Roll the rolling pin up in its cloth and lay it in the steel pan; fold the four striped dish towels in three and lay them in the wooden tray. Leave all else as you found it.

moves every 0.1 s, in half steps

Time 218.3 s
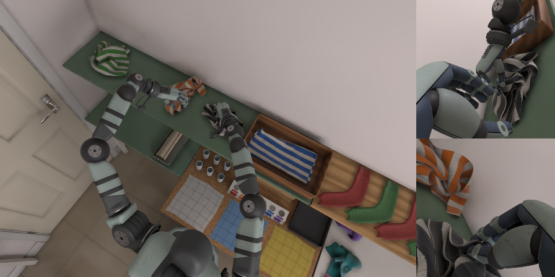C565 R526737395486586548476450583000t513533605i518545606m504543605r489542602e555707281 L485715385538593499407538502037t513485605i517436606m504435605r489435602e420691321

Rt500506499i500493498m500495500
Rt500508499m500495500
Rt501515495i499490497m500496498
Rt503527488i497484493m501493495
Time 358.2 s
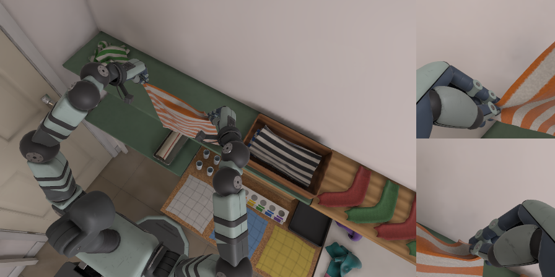C565 R515662343451575546543475587000t513537604i518542605m503540605r490538602e530664236 L460662375513597521449524417000t513462603i519458606m503463604r489462602e398656310

R500500496505512512500 L496498498500488500500
hold
hold
L496500498
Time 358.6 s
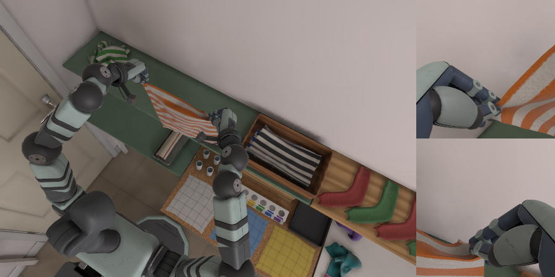C565 R516662343450572549548475584000t513537604i518542605m503540605r490538602e531665235 L460662375512597521452524415000t513462603i519458606m503463604r489462602e399656309

hold
hold
L496500498
R498500499 L496502498
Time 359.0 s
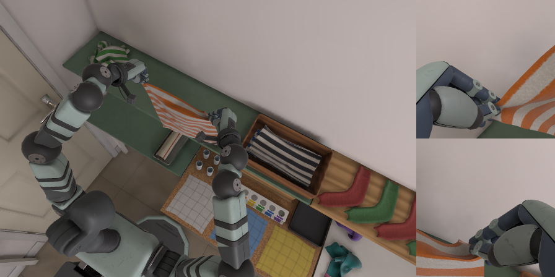C565 R515662343451572549547475585000t513537604i518542605m503540605r490538602e531665235 L459662375512597521452524415000t513462603i519458606m503463604r489462602e399656309

hold
hold
hold
L496498498
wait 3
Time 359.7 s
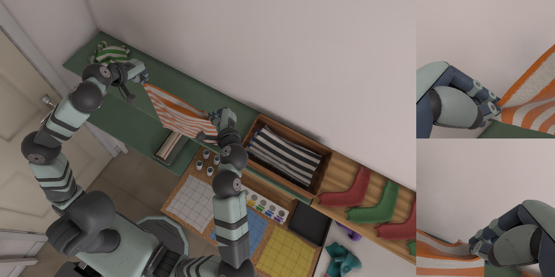C565 R515662344451572549547475585000t513537604i518542605m503540605r490538602e531665235 L459662375512597521452524415000t513462603i519458606m503463604r489462602e399656309

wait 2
R496496495 L496494495
R495496493 L495490493503500499500
R493494492503500499500 L493488492
R495494493 L493488492503500499500
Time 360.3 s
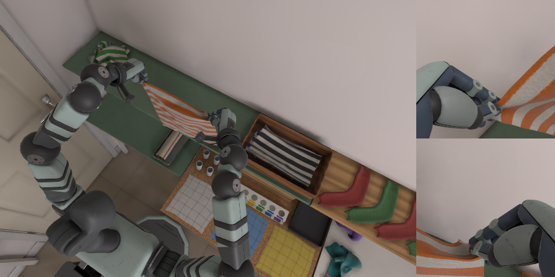C565 R515662343451572549547475584000t513537604i518542605m503540605r490538602e531665234 L459661374512597522452525416000t513462603i519458606m503463604r489462602e399656309

R495494493503500499500 L495488493
R497496494503500499500 L496490495501498498500
R497496494 L496490495502498496500
R495494493503500499500 L495488493504500497500
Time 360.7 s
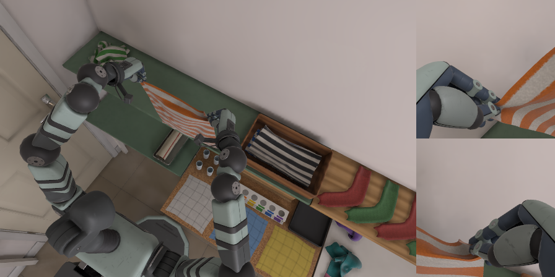C565 R515661342451571550547473584000t513537604i518542605m503540605r490538602e532666233 L458659373513596523453527416000t513462603i519458606m503463604r489462602e399655307

R493494492 L493488492
R493494492502500496500m501491495 L493488492503500499500
R495494493 L493488492
R497496494503500499500e507504504 L494488494503500499500
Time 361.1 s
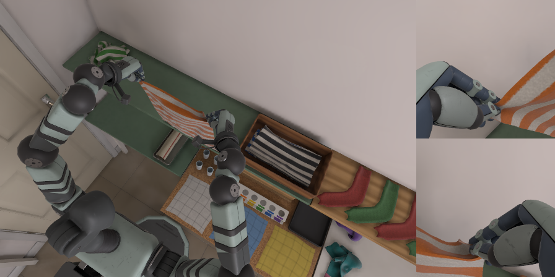C565 R514660341452571551546471584000t513537604i518541605m503539605r490538602e531665232 L457656372514596525453529416000t513462603i519458606m503463604r489462602e399655306

R497496494e510506503 L494490494
R497496494503500499500e506504501 L496490495501500498500
R495496493e503502499 L495488493501500498500
R493496492503500499500e504502500 L493488492503500499500
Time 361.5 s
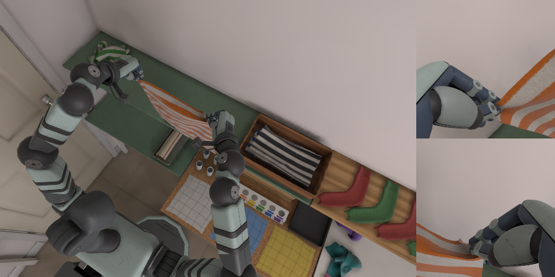C565 R514660340452571552546470583000t513537604i518541605m503539605r490538602e533666232 L457654372515595526453530417000t513462603i519458606m503463604r489462602e399655305

Re504502502
hold
R498498499
hold
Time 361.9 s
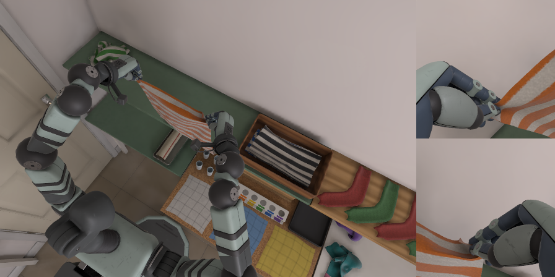C565 R513659339452570553546469583000t513537604i518541605m503539605r490538602e533667232 L457653371515595527453531417000t513462603i519458606m503463604r489462602e399654305

hold
hold
hold
L496496495
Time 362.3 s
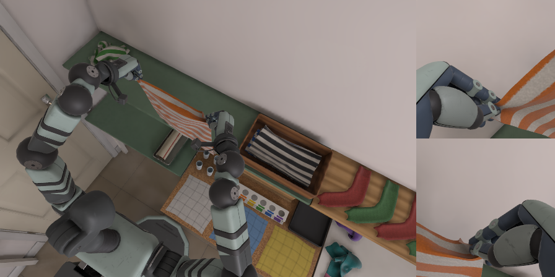C565 R513659340452570553546469583000t513537604i518541605m503539605r490538602e533667232 L457653371515595527453531417000t513462603i519458606m503463604r489462602e399654305

hold
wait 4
L496500498
hold
B500497500
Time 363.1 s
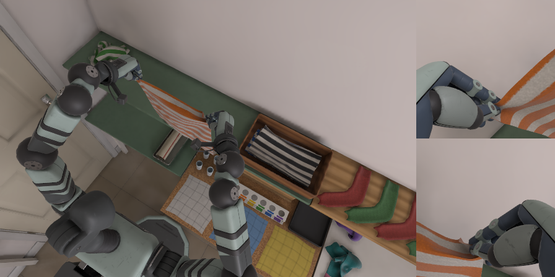C565 R513659340452570553546469583000t513537604i518541605m503539605r490538602e533667232 L457653371515595527453531417000t513462603i519458606m503463604r489462602e399654305

B500487500
B500474501
B500461501
B500452501
